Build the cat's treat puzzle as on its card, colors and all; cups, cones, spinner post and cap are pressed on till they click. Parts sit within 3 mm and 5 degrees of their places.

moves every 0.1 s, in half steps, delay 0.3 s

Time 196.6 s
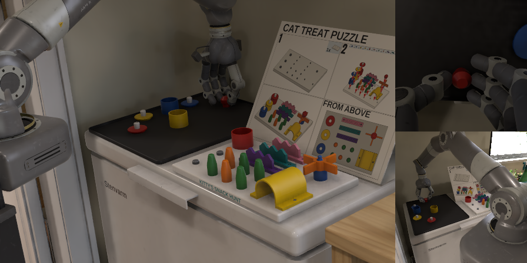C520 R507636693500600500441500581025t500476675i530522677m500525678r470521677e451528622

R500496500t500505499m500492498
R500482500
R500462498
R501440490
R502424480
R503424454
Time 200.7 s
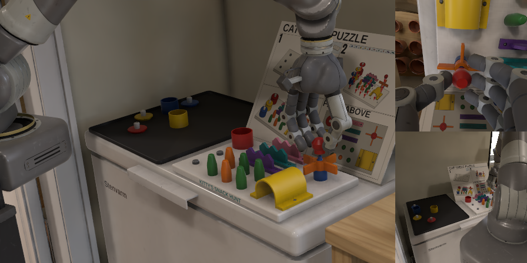C520 R549618553500600500441500581025t500476676i530518677m500524678r470517677e460505556

R500508500
R500510500
R500510500
R500508500i500499500r500499500
R500504500t500506498m500490498
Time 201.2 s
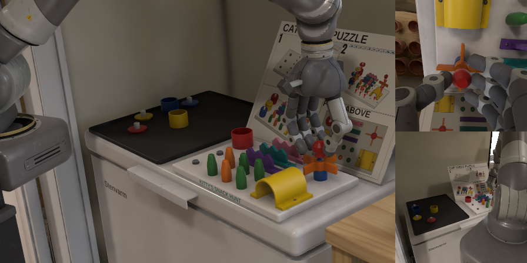C520 R549620553500600500441500581025t500476676i530518677m500524678r470517677e461506556

Rt500507498
hold
Rt500506498m500491497
Rt500508498i500499500m500489497r500499500
R502506498t500516494i500495498m500485495r500495498
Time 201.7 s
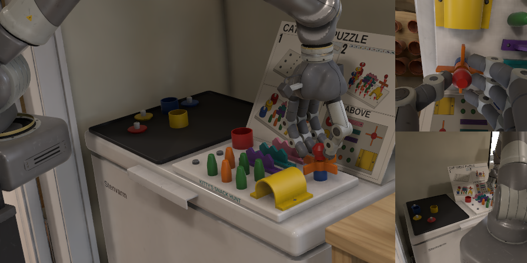C520 R549622553500600500441500581025t500476676i530518677m500524678r470517677e462507555

R502508496t500524490i500491497m500481494r500491497
R502510496m500480493r500492497
R502514496t500520492m500477493
R502514498t500516494m500474492
R500516500t500513495m500477493
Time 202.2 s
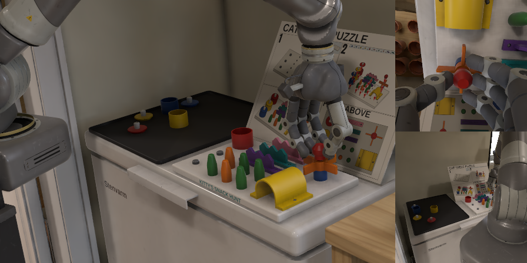C520 R549622553500600500441500581023t500479675i530514675m500526678r470512675e462507555

Rt500511496i500501501m500478494r500501501
R500518500t500510497m500479494r500502501
Rt500509497i500502501m500477494
hold
Rt500512495m500482496r500502500
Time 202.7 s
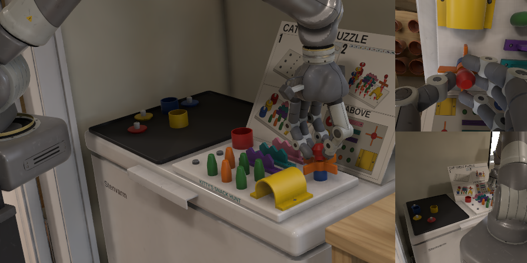C520 R550622552500600500441500581023t500482674i530509674m500529679r470508674e462507555

Ri500501500
R500514502i500501500
R500508502
R498502504
R498498504
R498494502
hold
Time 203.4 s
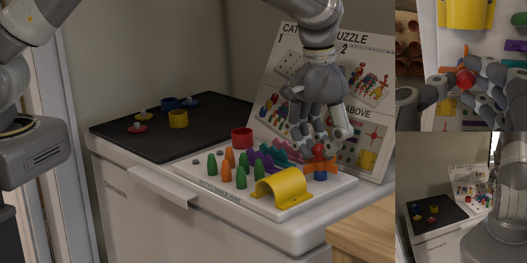C520 R550622552500600500441500581023t500482674i530512675m500529679r470511675e462508555

R500496502
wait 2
R498498504t500507498m500491498
R498500504t500501500m500499500
Rt500499500i500502500m500502500r500502500
Rt500498499i500503500m500503499r500503500
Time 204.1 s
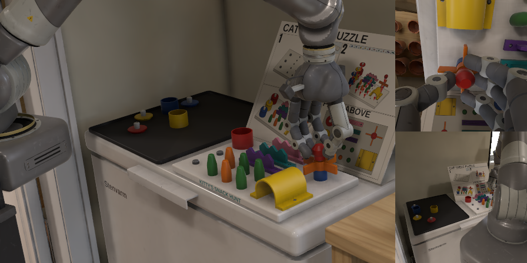C520 R550622552500600500441500581024t500481674i530512675m500528680r470511675e462507555

Rt500497499i500505500m500504499r500505500
Rt500493500i500511502m500506500r500511502
Rt500491500i500512502m500501499r500512502
Rt500491501i500510502m500497499r500511503
R500496500t500496501i500506501r500507502
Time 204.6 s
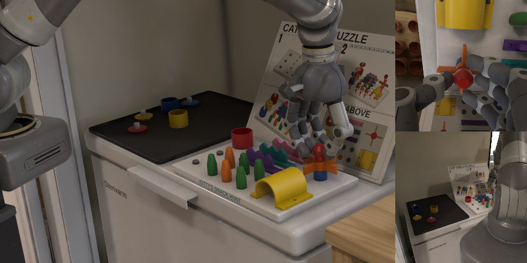C520 R550622553500600500441500581032t500476675i530516675m500532679r470515675e462507555

R498482502i500504501r500504501
R493466509t500496501i500507501m500503500r500507501
R478458530t500488500i500514501m500511500r500514500
R462460554t500489500
R449472575i500508500
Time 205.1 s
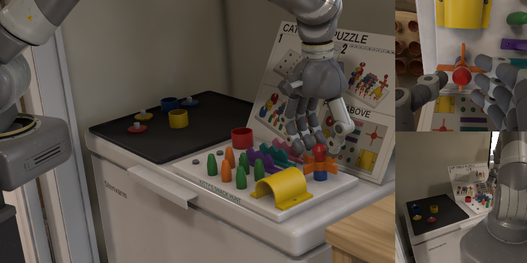C520 R549619553500600500441500581038t500468676i530528678m500530678r470528678e461506555

R442486584r500503500
R442496586
R442500586
R440500588
R440498588
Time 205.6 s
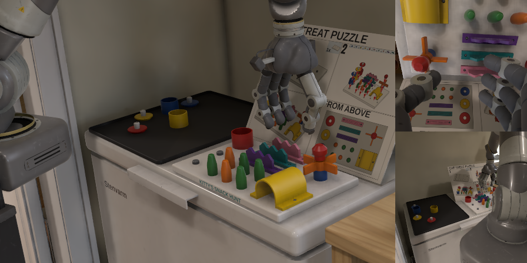C520 R537612571501600500441501581060t500458676i530541678m500541678r470541678e451497562

R440498588
R440500588
R441500588
R440500588
R440500588
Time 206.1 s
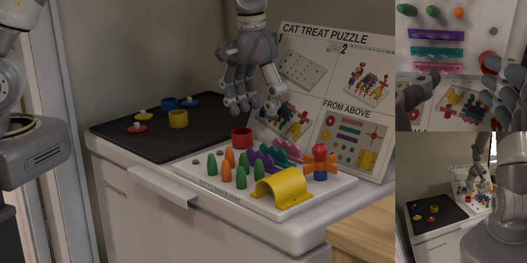C520 R520612595501600500441501581060t500457676i530541678m500541678r470541678e441491570

R442500586
R441498588
R440498588
R440500586
R440500586
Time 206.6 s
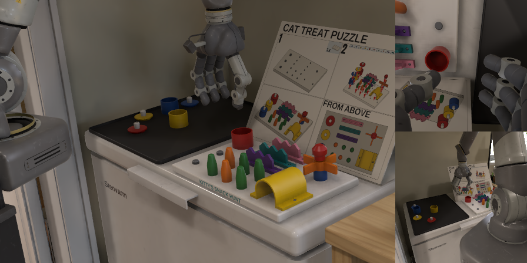C520 R504612619500600499441501581060t500457676i530541678m500541678r470541678e434488577

R440500588
R441500588
R441504588
R442510586
R450526571502500500500
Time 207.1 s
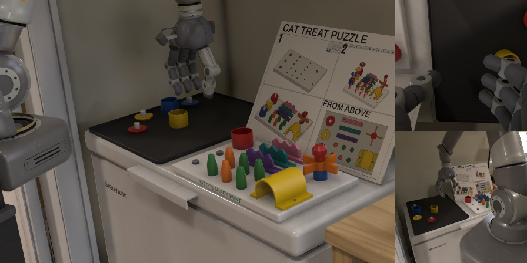C520 R487612643500600499441501581060t500457676i530541678m500541678r470541678e429488584

R462540554
R480540532
R493534511
R498518500
hold
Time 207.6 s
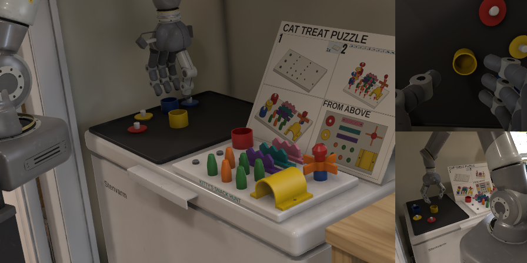C520 R474618663500600500441500581060t500457676i530541678m500541678r470541678e429492595

hold
R500500500
R500502500
R500514500
R500528500
R500542502
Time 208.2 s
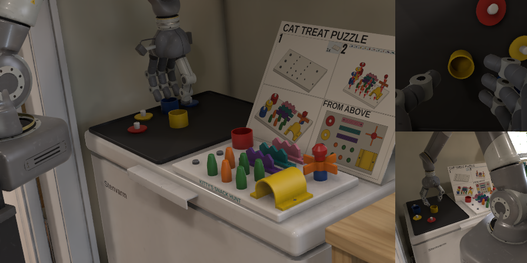C520 R474622663500600500441500581060t500457676i530541678m500541678r470541678e431493597

R498550500
R500542500
R500528500
R500512500
R500504498
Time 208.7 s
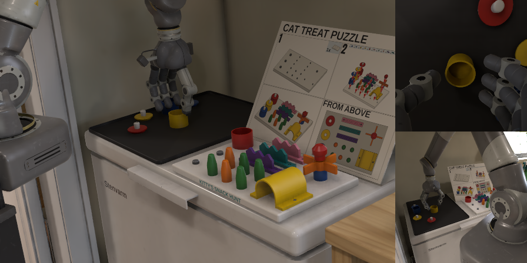C520 R474630664500600500441500581060t500457676i530541678m500541678r470541678e434497600

hold
Rt500504500i500496500m500495500r500496500
Rt500505500i500495500r500495500
Rt500505500i500495500m500495500
Rt500505500i500495500m500494500r500495500
